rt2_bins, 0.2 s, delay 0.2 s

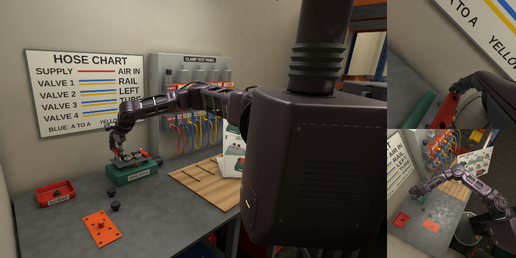R 542 -474 136, 0 1 -100, 70 -71 -1, 65, tips 13 2 105, 19 81 106, 5 78 105, -9 34 48, -18 34 43. Base. Camera 203 325 497, 4 -95 -30, -100 -5 4

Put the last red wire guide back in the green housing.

0 128 128 128 128 128 128 97 128 128 128 128 128 128 128 128 128 128 128 128 128 128 128 128 128 128
